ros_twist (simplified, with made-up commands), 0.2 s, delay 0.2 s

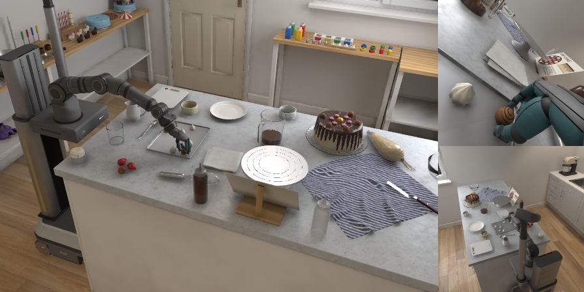R 737 -39 21, 8 -2 -100, 97 -23 9, 22, tips 13 15 104, 12 63 105, 5 36 62. Base. Camera 1461 -1490 1162, -29 77 -57, 93 36 1

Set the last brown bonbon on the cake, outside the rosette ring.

twist: {linear: {x: 0.000, y: 0.000, z: 0.000}, angular: {x: 0.00, y: 0.00, z: 0.00}}
gripper: {position: 0.012}
thumb: {thumb_x: 0.000, thumb_y: 0.009, thumb_z: 0.000}
index: {index_x: 0.000, index_y: -0.016, index_z: 0.000}
middle: {middle_x: 0.000, middle_y: 0.000, middle_z: 0.000}
cmd_vel: {linear: {x: 0.000, y: 0.000}, angular: {z: 0.00}}
